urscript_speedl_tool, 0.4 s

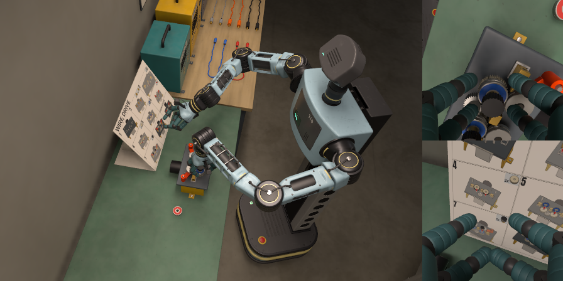R -110 1156 900, -75 65 -14, -19 0 98, 31, tips 19 -23 131, 19 24 131, -19 4 124, -19 -8 127. L 33 1212 710, -1 100 0, -96 0 -28, 30, tips 19 23 131, 19 -23 131, -19 -23 131, -19 24 131. Base. Camera 1349, 5 82 58, 100 -6 0

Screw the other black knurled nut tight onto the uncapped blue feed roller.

speedl(in_tool([0.000, -0.001, 0.000, 0.00, 0.00, 0.00]), a=5) # right
rq_move(187) # right
set_thumb([0.000, 0.000, 0.000]) # right
set_index([0.000, 0.000, 0.000]) # right
set_middle([0.000, 0.000, 0.000]) # right
set_ring([0.000, 0.000, 0.000]) # right
speedl(in_tool([0.001, 0.001, 0.000, 0.00, 0.00, 0.00]), a=5) # left
rq_move(186) # left
set_thumb([0.000, 0.000, 0.000]) # left
set_index([0.000, 0.000, 0.000]) # left
set_middle([0.000, 0.000, 0.000]) # left
set_ring([0.000, 0.000, 0.000]) # left
set_base([0.000, 0.000, 0.000])
